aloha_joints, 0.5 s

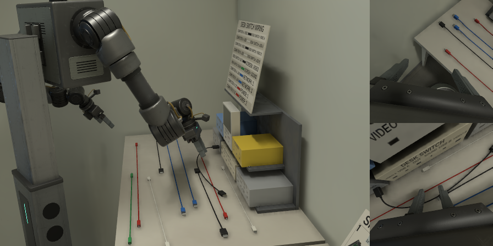R joints 23 18 -60 91 44 -96 60, 497 -213 878, 28 -31 -91, -75 -66 0, 35. L joints -29 40 -21 130 10 -57 36, 333 320 929, 62 -1 -79, 0 -100 0, 110. Torso joints 927. Base. Camera -509 -1403 1486, 58 76 -29, 78 -62 -5
[-0.503, 0.701, -0.373, 2.271, 0.178, -0.996, 0.622, 1.00, 0.393, 0.311, -1.038, 1.591, 0.770, -1.674, 1.041, 0.32, 0.927, 0.000, 0.000, 0.000]

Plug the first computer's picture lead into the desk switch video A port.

[-0.502, 0.700, -0.373, 2.271, 0.178, -0.997, 0.623, 1.00, 0.321, 0.514, -1.028, 1.712, 0.916, -1.799, 1.247, 0.32, 0.927, 0.000, 0.000, 0.000]
